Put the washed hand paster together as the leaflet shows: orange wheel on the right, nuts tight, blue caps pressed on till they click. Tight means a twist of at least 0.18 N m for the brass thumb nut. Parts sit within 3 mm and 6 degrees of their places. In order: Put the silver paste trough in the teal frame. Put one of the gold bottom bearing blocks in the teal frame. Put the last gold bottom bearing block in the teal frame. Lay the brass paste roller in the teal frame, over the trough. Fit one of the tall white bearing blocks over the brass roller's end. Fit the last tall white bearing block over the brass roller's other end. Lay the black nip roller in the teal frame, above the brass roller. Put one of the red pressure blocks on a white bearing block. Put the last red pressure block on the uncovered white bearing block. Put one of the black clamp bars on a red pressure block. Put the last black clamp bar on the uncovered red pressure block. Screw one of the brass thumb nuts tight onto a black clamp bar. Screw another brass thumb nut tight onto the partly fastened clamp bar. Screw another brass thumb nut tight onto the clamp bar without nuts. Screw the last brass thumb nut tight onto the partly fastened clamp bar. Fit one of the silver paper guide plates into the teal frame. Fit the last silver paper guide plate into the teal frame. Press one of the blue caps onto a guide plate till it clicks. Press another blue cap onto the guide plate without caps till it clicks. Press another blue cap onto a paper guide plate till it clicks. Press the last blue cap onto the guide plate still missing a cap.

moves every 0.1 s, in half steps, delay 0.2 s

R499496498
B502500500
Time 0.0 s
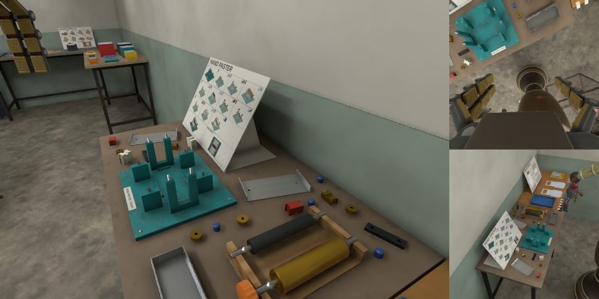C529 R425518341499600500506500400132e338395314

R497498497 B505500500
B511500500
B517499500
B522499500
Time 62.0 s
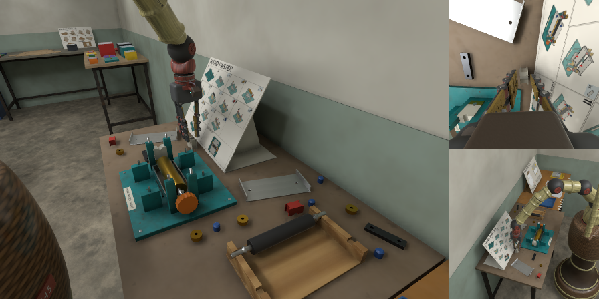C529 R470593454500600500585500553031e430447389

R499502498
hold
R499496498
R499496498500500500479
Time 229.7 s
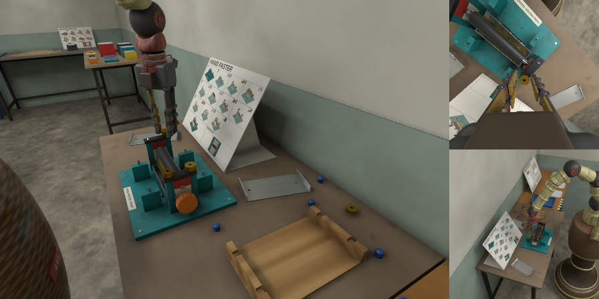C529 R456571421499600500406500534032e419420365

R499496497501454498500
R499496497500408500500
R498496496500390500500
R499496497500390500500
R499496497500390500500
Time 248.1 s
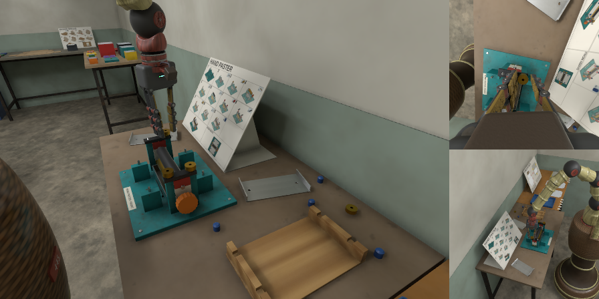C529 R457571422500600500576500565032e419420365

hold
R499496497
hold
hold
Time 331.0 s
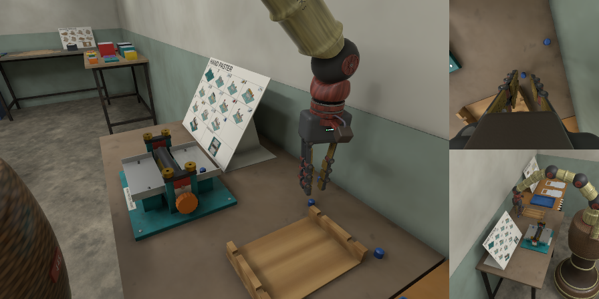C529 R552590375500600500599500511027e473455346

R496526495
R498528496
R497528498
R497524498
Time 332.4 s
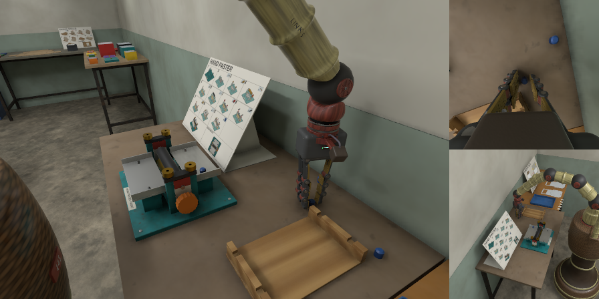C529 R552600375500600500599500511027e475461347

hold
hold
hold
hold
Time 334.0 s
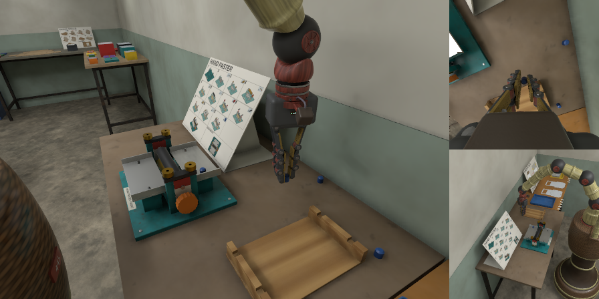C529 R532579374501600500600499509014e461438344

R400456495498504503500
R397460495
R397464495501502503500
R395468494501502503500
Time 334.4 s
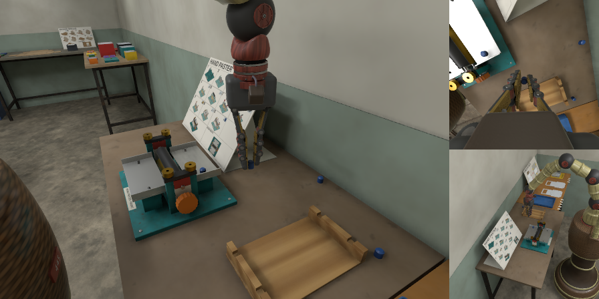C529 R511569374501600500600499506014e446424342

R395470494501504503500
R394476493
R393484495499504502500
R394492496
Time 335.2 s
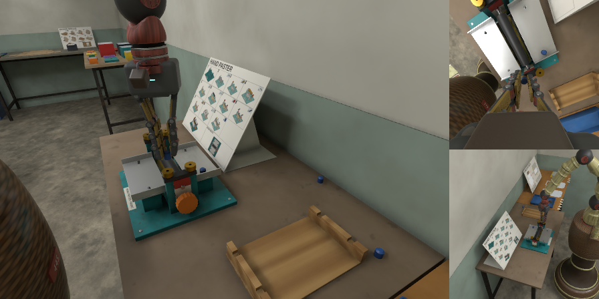C529 R466562374500600499600500502014e417408337

R465554500502502501500
R482546498502502501500
R492532498
R498518496
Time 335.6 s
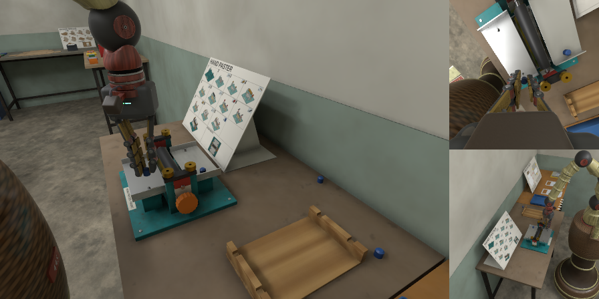C529 R455573374500600499600500501014e416411340

hold
hold
R497496498
hold
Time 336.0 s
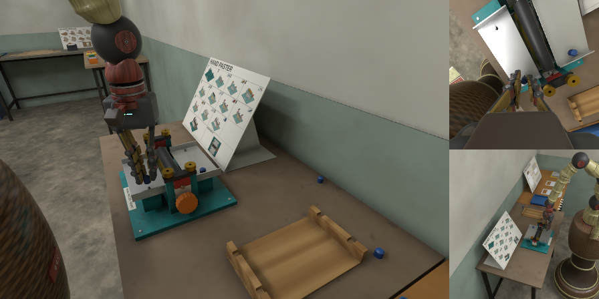C529 R455577373500600500600500500014e419414343

hold
hold
hold
R499498497
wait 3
R501502498
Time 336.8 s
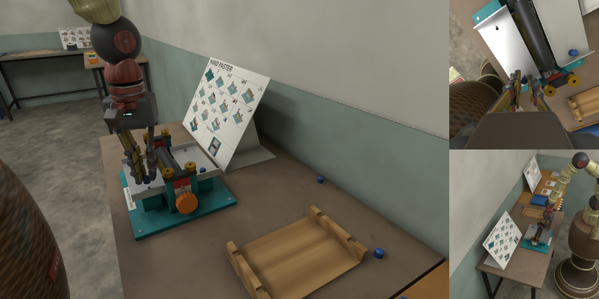C529 R455577374500600500600500501014e419414343

R501508498
R501512498
R499512497498500499500
R498510496
R499508497500500500500
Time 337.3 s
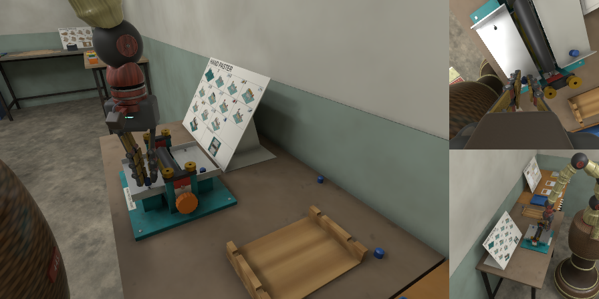C529 R455579374499600500600501501014e421415344

R499506497
R499506497
R499508497
R498508499
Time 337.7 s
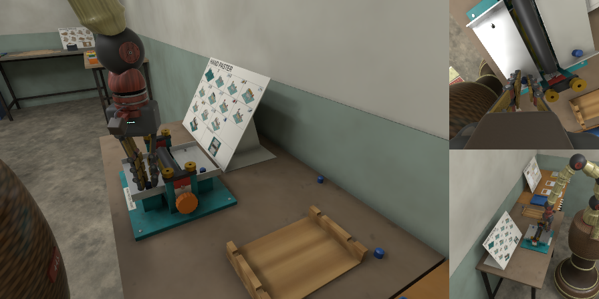C529 R455582374499600499600501500014e422417346

R498508499
R499508497
R499510497
R499508497
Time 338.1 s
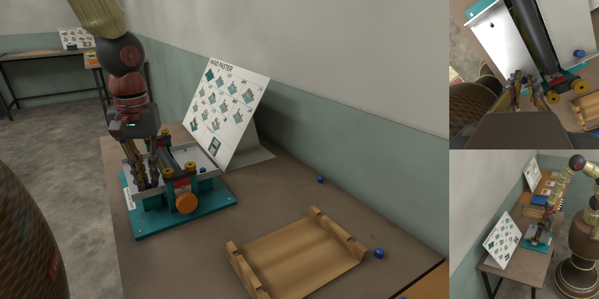C529 R455583374500600499600500501014e423418347

R499504497
R499500497
R499494497
R499492497
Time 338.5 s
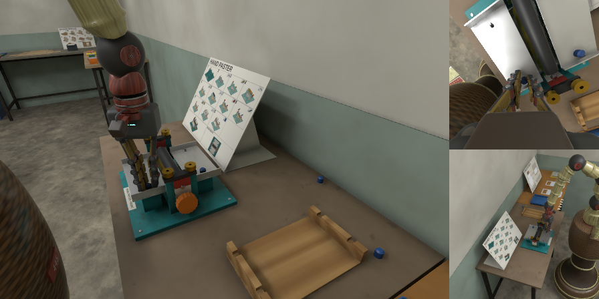C529 R455583374499600499600501500014e423418347

R499490497
hold
hold
R499490497500500500510
R499490497500500500508
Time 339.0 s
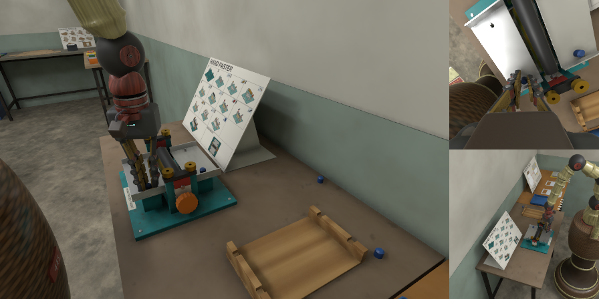C529 R455583374499600499600501500014e423417346

hold
hold
hold
hold
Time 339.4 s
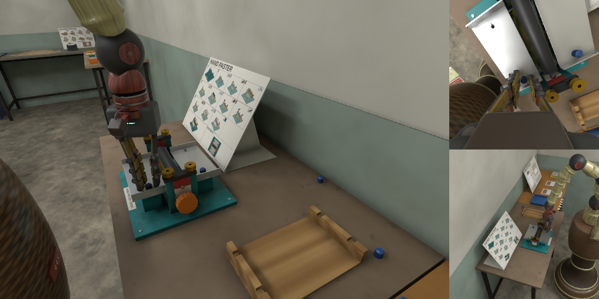C529 R455582373500600499600500500024e422417346

hold
hold
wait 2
R498486499
R498468499500500500505
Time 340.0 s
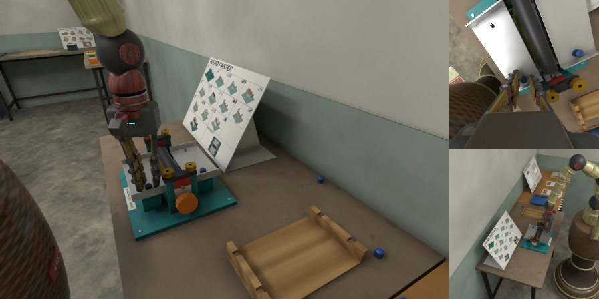C529 R455582374499600499600501500022e422417346

R499444497
R503426495500502500500
R526424488500512500500
R555434480500522500500
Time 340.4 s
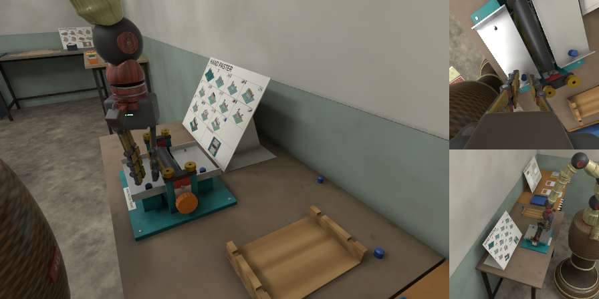C529 R455576374500600499600500500022e418413343

R582458473500528500500
R599482469499532502500
R604498468499534502500
R604506468498534499500
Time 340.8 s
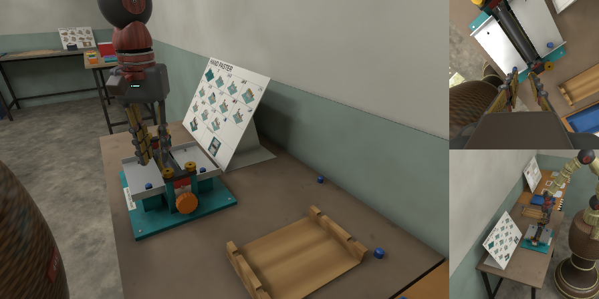C529 R465563370500600500599500487027e416407335

R604510468499536497500
R603512467499538497500
R603516467499538497500
R603518467499538497500
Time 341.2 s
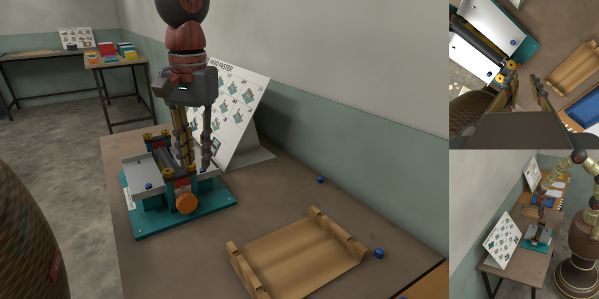C529 R488564364498600500593501462027e429412334

R603520467499538497500
R603520467499538497500
R602522469499538497500
R602522469499538497500
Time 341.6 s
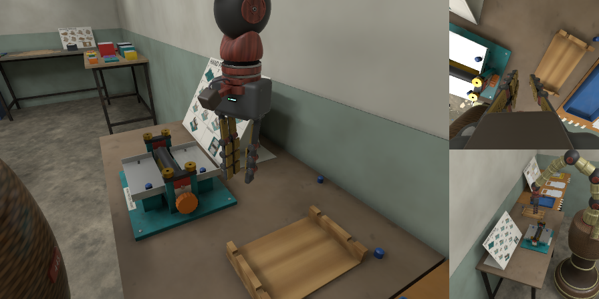C529 R510568357498600500579501438027e444420333

R601524466499540497500
R601524466499538497500
R601526466500536496500
R601526466500536496500
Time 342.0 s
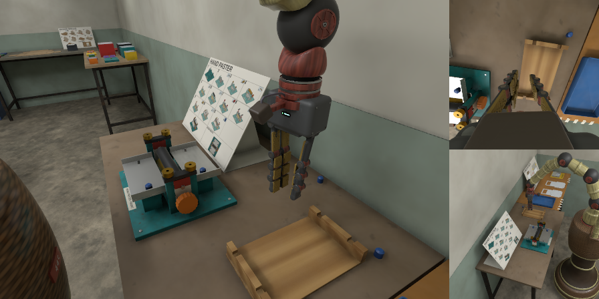C529 R532573350499600500558501418027e458430331

R598528466499536497500
R597530468501534498500
R589530470501530498500
R575530473499524497500
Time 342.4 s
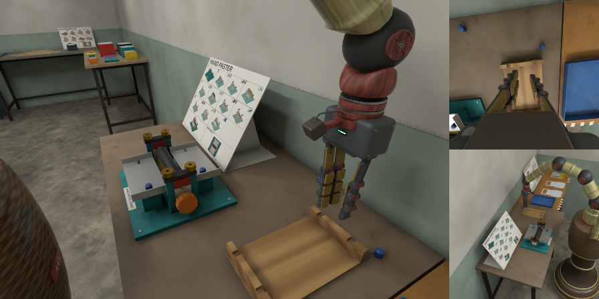C529 R554579343499600500534500406027e472444328

R558528479500518496500
R540526485500514496500
R522522490499510497500
R509516496499506497500
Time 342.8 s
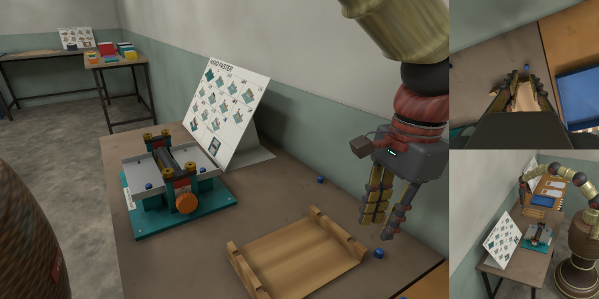C529 R571586337499600500516500401027e482459325

hold
R497500501
hold
hold
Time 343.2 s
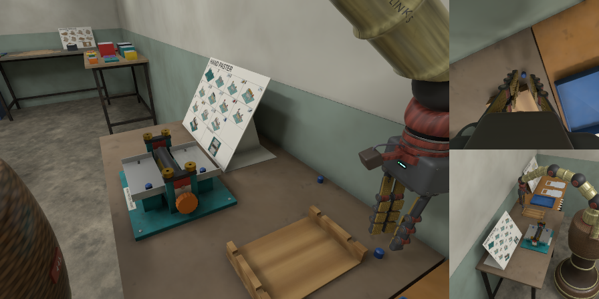C529 R575590336500600500511500401027e484464325

hold
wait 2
R496496502
hold
hold
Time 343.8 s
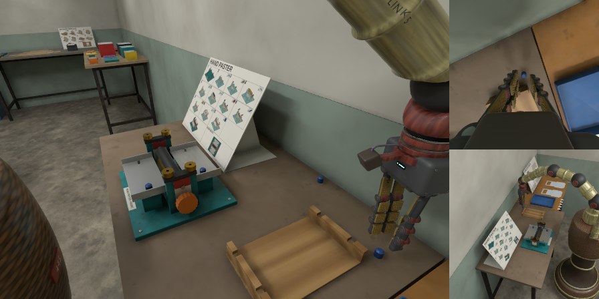C529 R574590336500600500511500401027e484464325

hold
R497504501
R496514502
R496524502
R497528501
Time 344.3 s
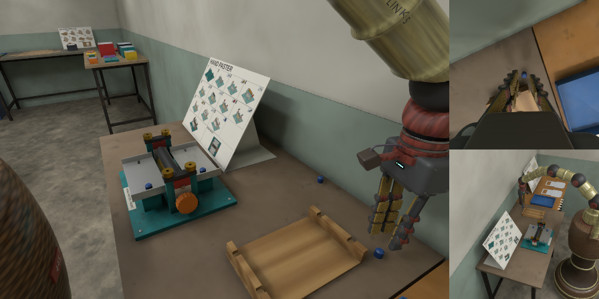C529 R574591336500600500511500401027e484465325

R497526501
R499520502
R497514501
R498508499
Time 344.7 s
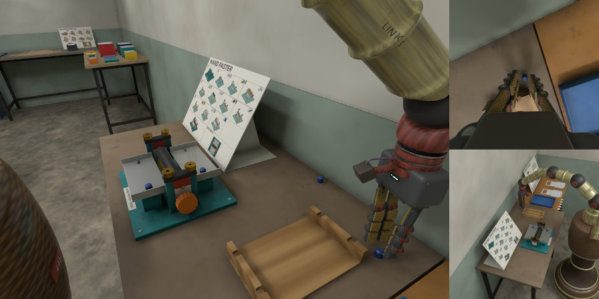C529 R574597337500600500511500401027e485469325

hold
hold
R496496500500500500480
hold
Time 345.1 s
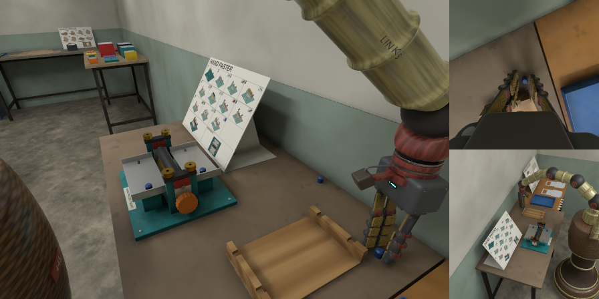C529 R574600337500600500511500401027e486471325

R497496501
hold
hold
hold
hold
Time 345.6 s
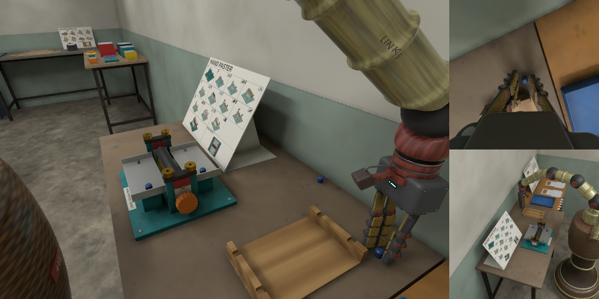C529 R574600337500600500511500401027e486471325

hold
hold
hold
hold
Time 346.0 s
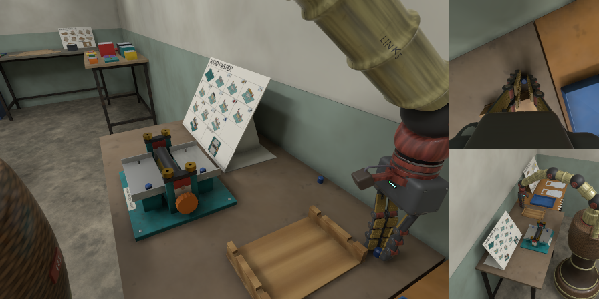C529 R574600337500600500511500401015e486471325

hold
hold
hold
R497484501500502500500
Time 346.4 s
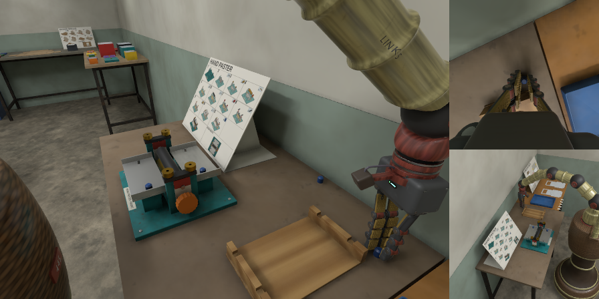C529 R574600337500600500511500401014e486471325

R494470501500504500500
R485446509500510500500
R471432520500518500500
R450430535500524500500
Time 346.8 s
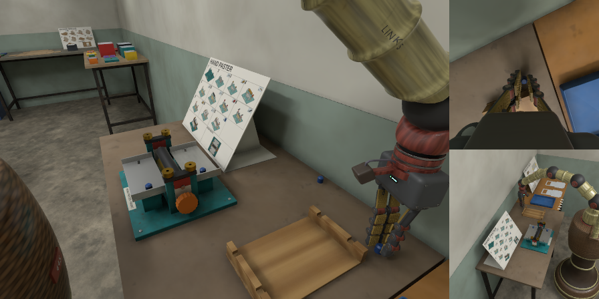C529 R574596337500600500509500400014e485469325

R430442549499528502500
R419456558499530502500
R417468562501532503500
R415478562501534503500
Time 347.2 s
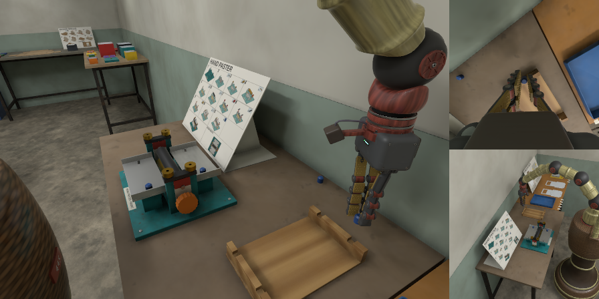C529 R562583345501600500490500401014e478453329

R413482561501536503500
R413484561502536501500
R414486560502536501500
R414488560502536501500
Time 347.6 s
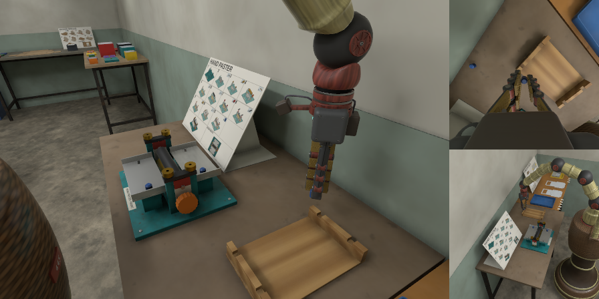C529 R544579359500600499464500407014e467442336

R417488559502536501500
R417492559501536503500
R418492560501536503500
R417492559502536501500
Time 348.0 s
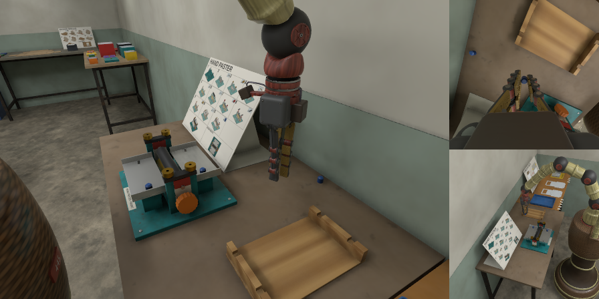C529 R526577373501600499440500420014e457434342

R417492559502536501500
R417492559502536501500
R416494561501536503500
R413494561501536503500
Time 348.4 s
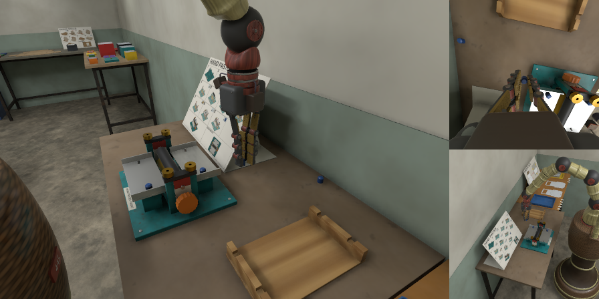C529 R508576386500600499421500439014e447429349

R417494562502534501500
R417496562502532501500
R418496560502532501500
R424498554502528501500
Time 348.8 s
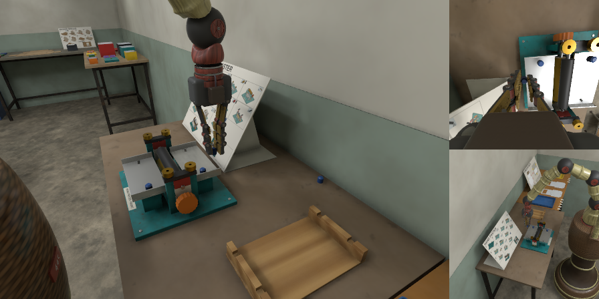C529 R490575401500600499408500461014e438426356

R436498547502522501500
R449500537502518501500
R462504528502514501500
R475506518502508501500
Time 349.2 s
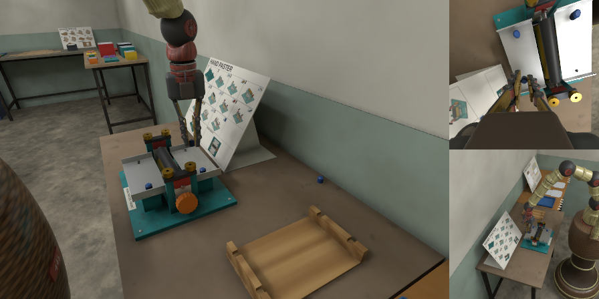C529 R475576412500600499402500480014e430425362

R487506510502504501500
hold
hold
hold
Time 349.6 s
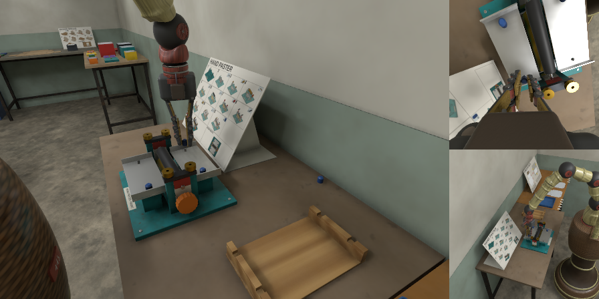C529 R470578416500600499401499486014e428426366

hold
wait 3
R500496496
hold
hold
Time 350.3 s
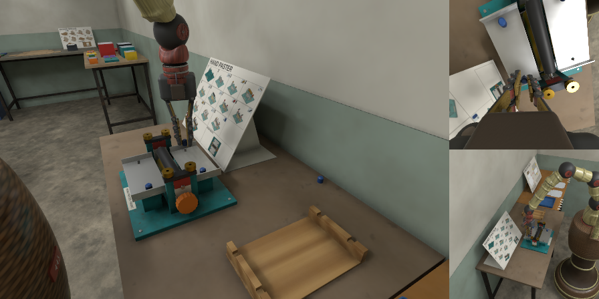C529 R470578416499600499401499486014e428426366

hold
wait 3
R497504498
R496510500
R496512500
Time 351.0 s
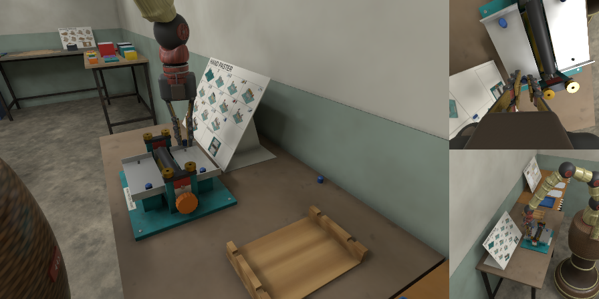C529 R471578416499600499401499486014e428426365

R498510499
R499510497
R499510497
R499508497
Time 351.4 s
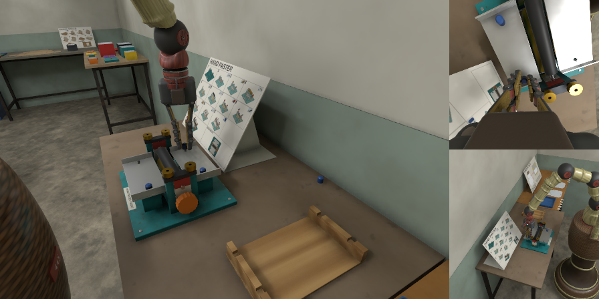C529 R470581417499600499401499486014e428427367

R499508497
R499508497
R498510496
R498510496
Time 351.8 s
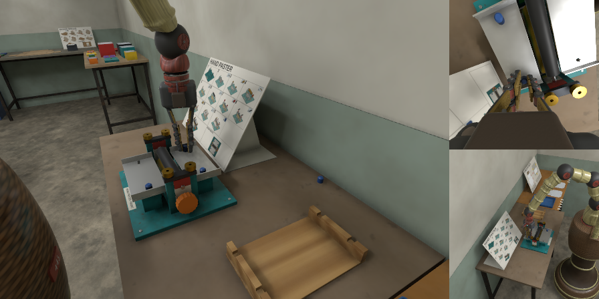C529 R470583417499600500401499486014e429429368

hold
R499504497
R499500497
R499494497
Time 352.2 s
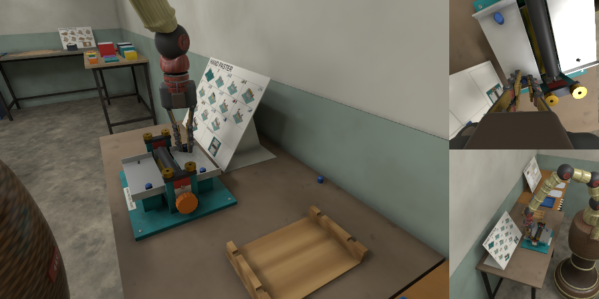C529 R470583417499600499401499486014e430429368

R499492497
R499490497
hold
hold
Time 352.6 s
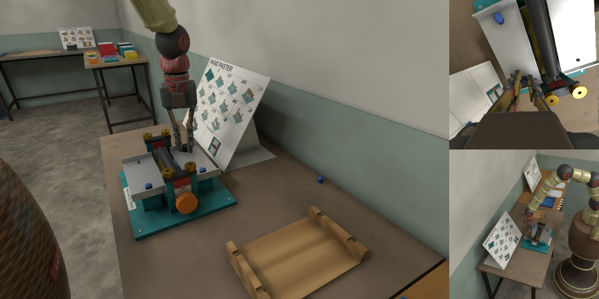C529 R470583417499600499401499486014e429429368

R499490497500500500510
R499490497500500500508
hold
hold
hold
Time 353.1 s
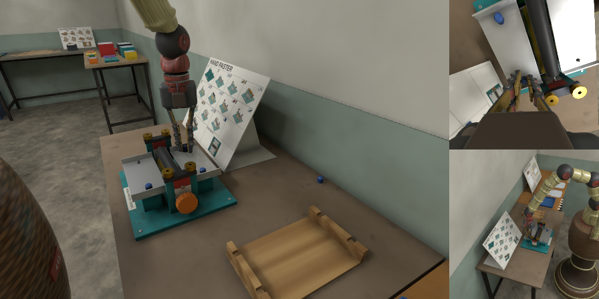C529 R470583417499600499401499486015e429429368

hold
hold
hold
hold
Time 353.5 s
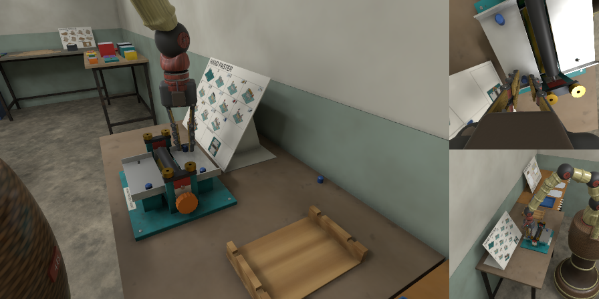C529 R470582417499600499401499486022e429428368

R498484496
R501472494500498500505
R521464485501488498500
R544466471501474498500
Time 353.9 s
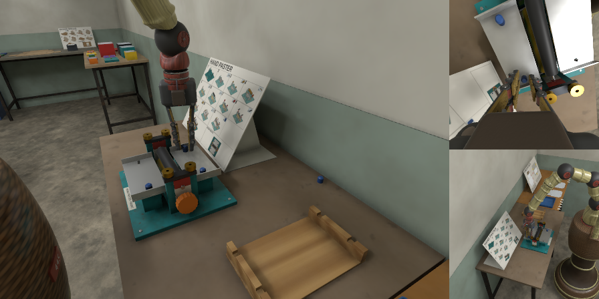C529 R470581416499600499401499485022e429428367

R576478457502456497500
R600492451501444494500
R613502454500434493500
R617504459500428493500
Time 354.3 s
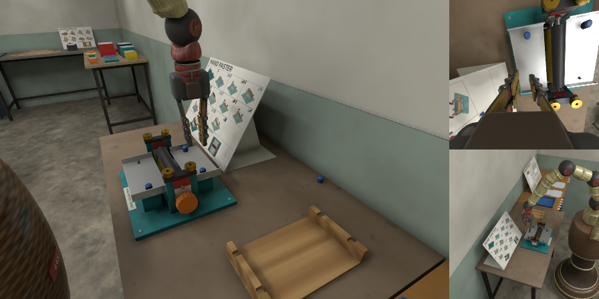C529 R483575410501600501408501462027e431425362

R618506465499426490500
R619506467498424487500
R620508473497424489500
R622510477497424489500
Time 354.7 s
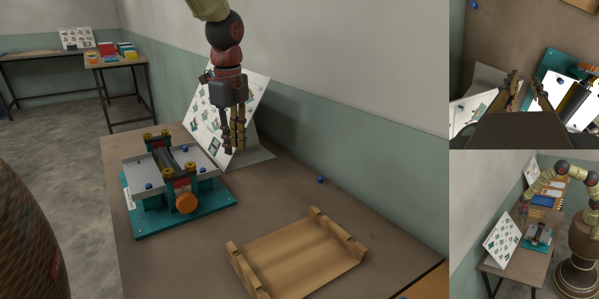C529 R508577401505600503440505420027e443430357

R624512482496424488500
R622514486495426485500
R613514492496434488500
R602516495496442488500
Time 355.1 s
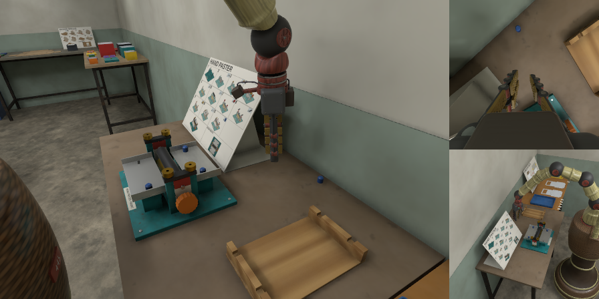C529 R535580397510599505493506400027e457439354

R588516498496452488500
R574516501496462491500
R558516505497474493500
R542520505499482494500
